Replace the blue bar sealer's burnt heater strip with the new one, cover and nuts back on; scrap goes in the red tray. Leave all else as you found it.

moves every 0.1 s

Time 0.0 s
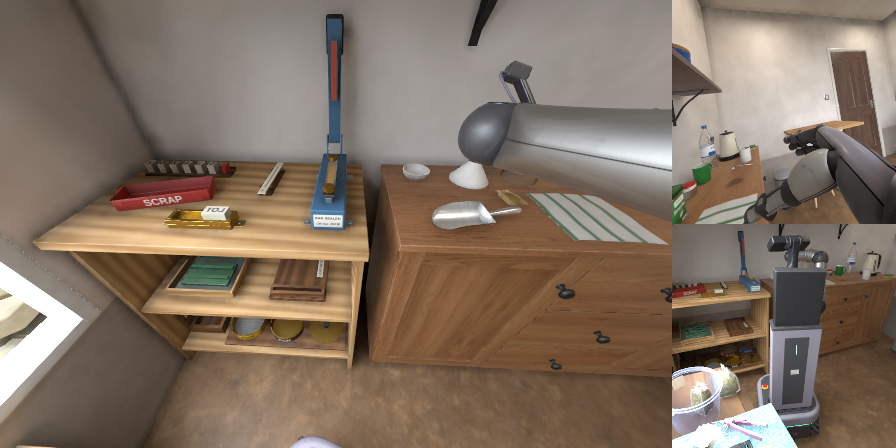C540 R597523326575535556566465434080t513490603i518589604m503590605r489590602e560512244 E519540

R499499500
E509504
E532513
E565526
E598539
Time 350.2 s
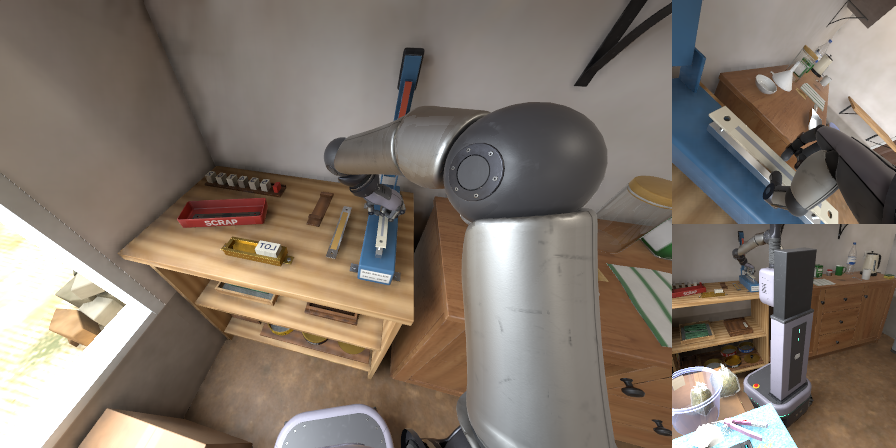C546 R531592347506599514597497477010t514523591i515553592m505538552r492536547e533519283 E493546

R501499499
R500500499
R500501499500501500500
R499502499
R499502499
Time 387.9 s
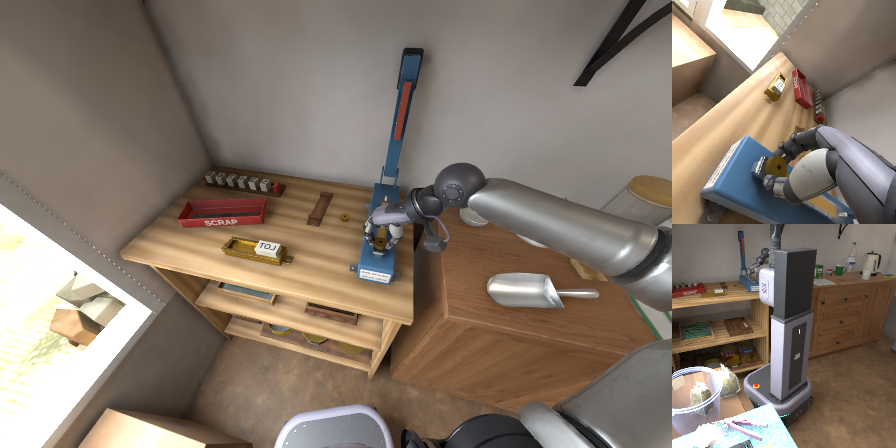C546 R526592327501600499416501554021t512522604i520555605m505556605r492534550e600551266 E493546

R499499500500564501500e495481494
R499499500501567501500
R499499500501569501500t502515496r500501499
R499499501501572500500e460450519
R499499501501574500500
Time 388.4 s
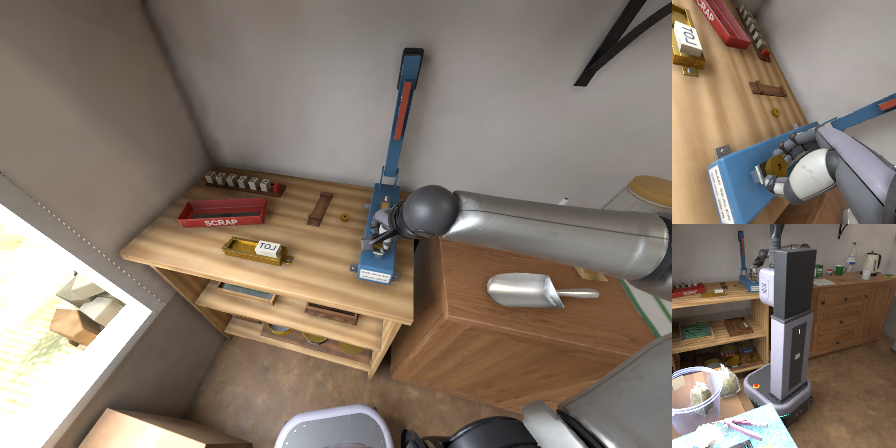C546 R526592326500600498492502600020t511523604i520555605m505556605r492535548e593538267 E493546

R499498501502574500500r499501499
R499498500502574500500e435461528
R499499500501574500500
R499499500501574500500e440483528
R499499500501574499500
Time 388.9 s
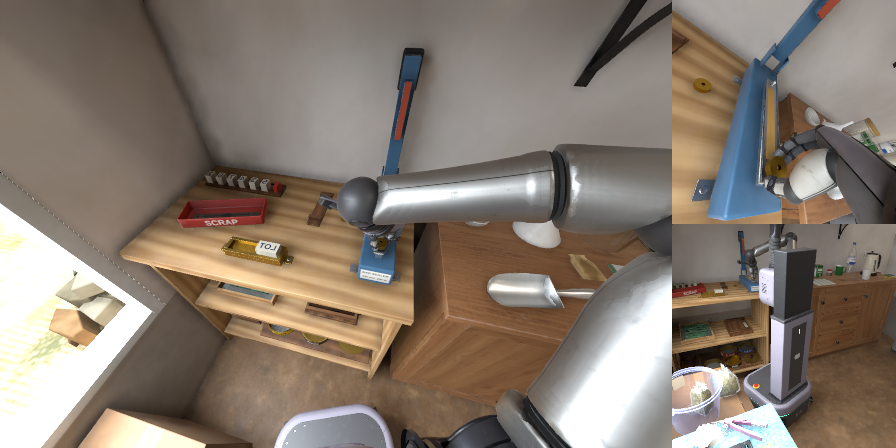C546 R526592327499600500582501557021t511522604i520555605m505556605r491536547e568522278 E493546

R499499499500574499500e446493520
R499499499500573499500t503513497i499495499m500495498e442489510
R499498499500565499500t501505499i500498499m500498499e449490504
R499498499501552500500t500499500i500501500m500501500
R499498499501523500500t500498500i500502500m500502500
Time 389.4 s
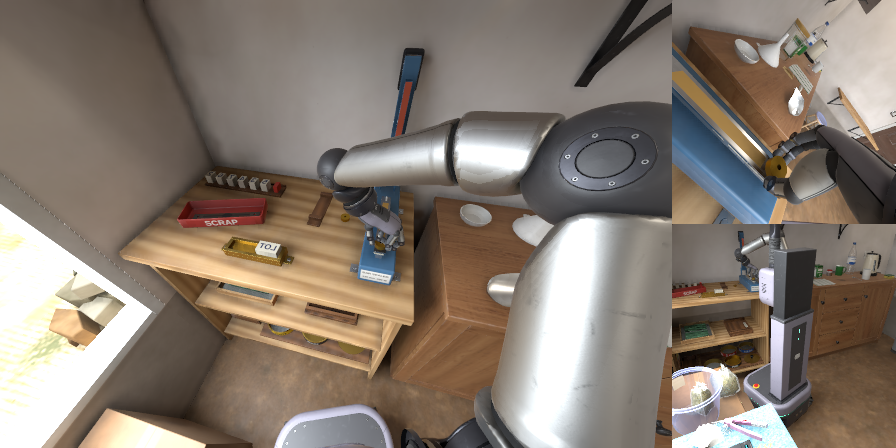C546 R526592327500600500594500466022t511522604i521556605m505557605r491536547e548519283 E493546

R499499499500493500500t500497500i500503500m500503500
R499499499500463500500t500496500i500504500m500504500e510491487
R499499499500443500500m500503500
R500499499500432500500t501497500i500503500r500499503e533490477
R499499499500428500500i499502500m500501500r500499504
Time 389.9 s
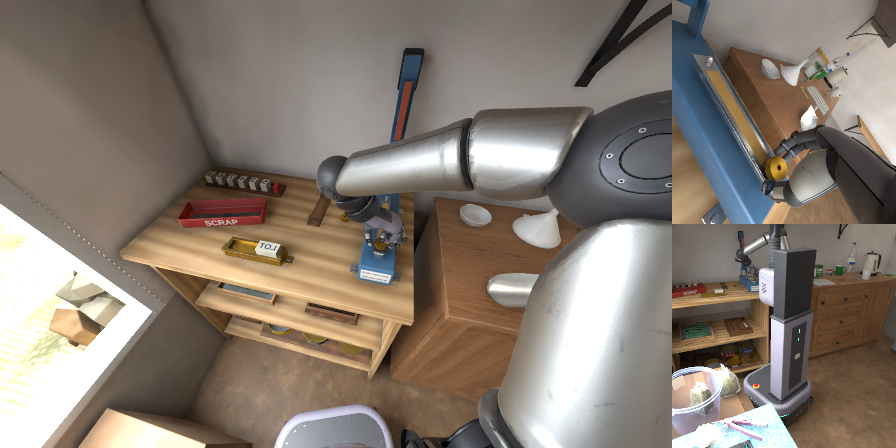C546 R526592327500600500600500508031t511517604i521560605m505561605r491535548e551516278 E493546

R499499499500427500500r500499505e552500475
R498499499500426500500t501500500r501499505
R498500499500426500500e575528480
R498500499500426500500r500500503e585551486
R499499499501426500500e586568487
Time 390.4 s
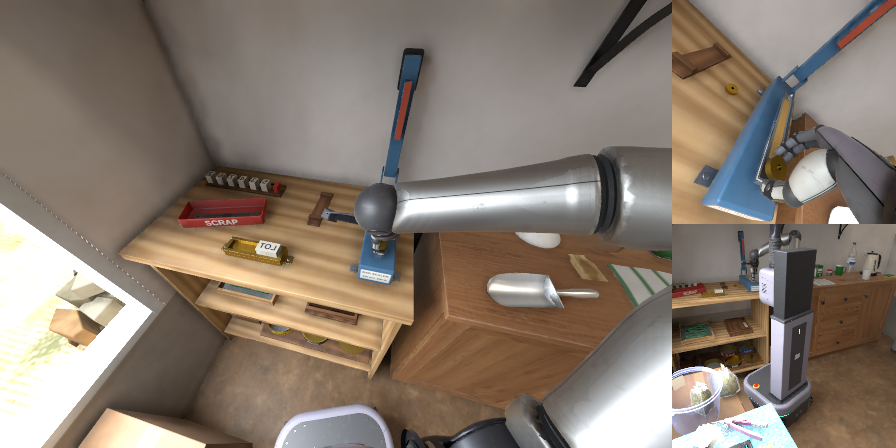C546 R526592327499600499543501590032t512517604i520562605m505562605r492534554e577522269 E493546

R499499500501427500500r500500501e575577488
R500499500502429500500
R500499500501431500500
R501499501501432500500
R500499501501432501500
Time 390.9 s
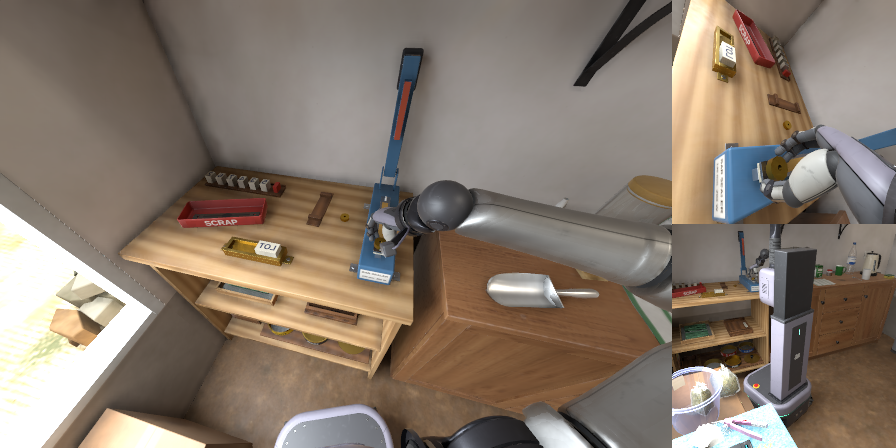C546 R525592326500600498448502585032t512517604i520562605m505562605r492534555e599547264 E493546

R500499501501437501500t500504500i500496500m500495500
R499499501502444501500e497511514
R499498500502458501500t500504500i500496500
R498499500501475501500t500504500i500496500m500496500
R499499500500495501500t500501500
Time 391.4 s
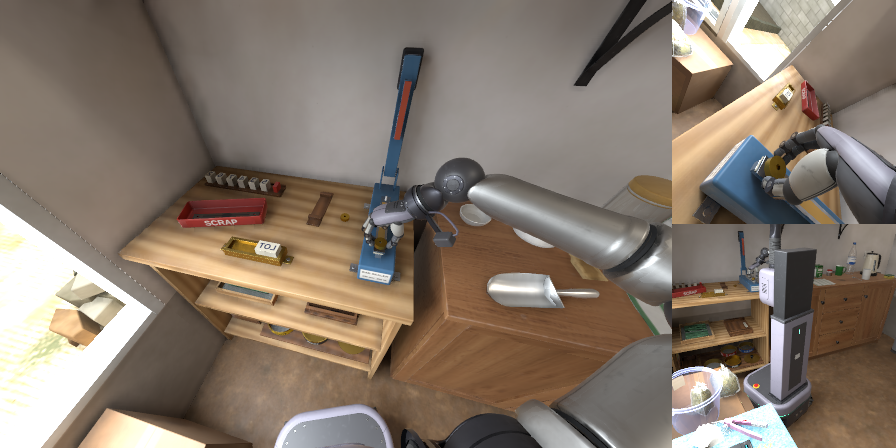C546 R525592327500600500405500531024t513520604i520557605m505557605r492534555e599551268 E493546

R499499500500516500500t500505499m500498499
R499500499500534499500t501511497i499496499m500496498r500500498
R499500499500550499500t501517495i499494498m500494497
R499499499500560500500t502515496r500500497e501488489
R499499500501565500500t502515496i499492498m500492498
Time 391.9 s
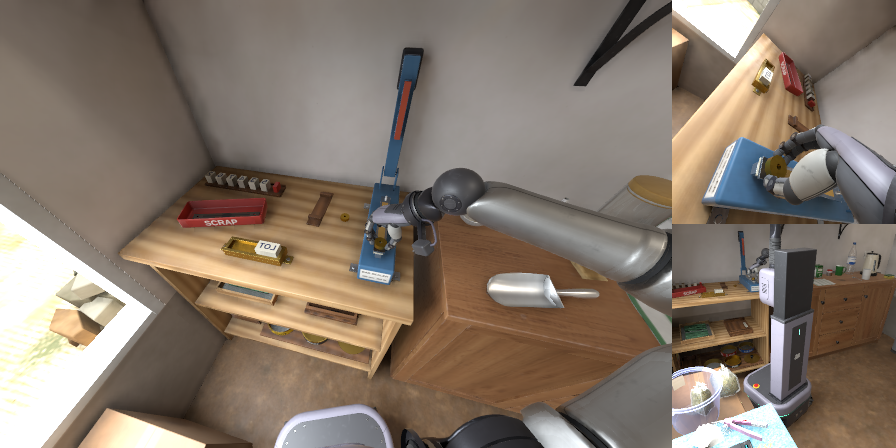C546 R526592327501600499428501570021t512523604i520556605m505556604r492534553e600549264 E493546

R499499500501567501500r500500498
R498499500501570500500r500500498
R499499500501572500500t503515496m500492497r500500498e457450520
R499499500502574500500
R499499500502574500500r500500498
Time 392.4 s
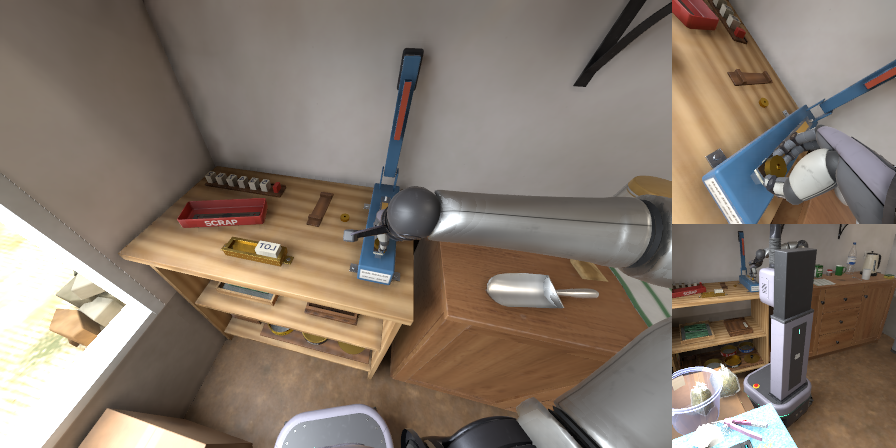C546 R526592327500600498517502599020t512522604i520556605m505555605r492534551e588532269 E493546

R499499500502574500500e435463529
R498499500501574500500
R498499500501574499500r500501498e441485528
R498499500500574499500
R499499500500574499500e445493518
